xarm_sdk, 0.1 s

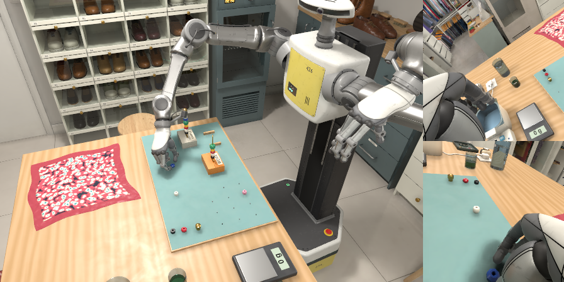R 698 22 20, -24 24 -94, 72 70 -1, 17, tips 16 27 122, 17 75 124, 7 47 80, -11 44 71. L 398 546 416, 0 0 -100, -100 0 0, 104, tips 9 10 133, 25 -112 135, 6 -113 135, -11 -113 131. Base. Camera 933 949 888, -31 -72 -62, -92 40 -1
right.set_servo_cartesian([697.8, 21.7, 19.8, -179.6, -20.0, 134.1])
right.set_gripper_position(140)
right.move_thumb(15.8, 27.3, 122.4)
right.move_index(17.2, 74.5, 124.1)
right.move_middle(6.7, 46.6, 79.6)
right.move_ring(-10.6, 43.9, 71.2)
left.set_servo_cartesian([398.1, 545.7, 415.8, 179.9, -0.1, -90.0])
left.set_gripper_position(850)
left.move_thumb(8.8, 9.9, 133.1)
left.move_index(24.9, -112.5, 134.8)
left.move_middle(6.5, -112.6, 135.3)
left.move_ring(-11.4, -113.3, 131.3)
base.move(0.0, 0.0, 0.0)

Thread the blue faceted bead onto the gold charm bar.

right.set_servo_cartesian([698.1, 21.7, 19.5, -179.6, -20.0, 134.1])
right.set_gripper_position(124)
right.move_thumb(15.8, 29.3, 122.4)
right.move_index(17.2, 71.5, 124.1)
right.move_middle(6.7, 47.3, 79.1)
right.move_ring(-10.6, 43.9, 71.3)
left.set_servo_cartesian([398.3, 545.6, 415.8, 179.9, -0.2, -90.0])
base.move(-0.1, -0.1, 0.0)
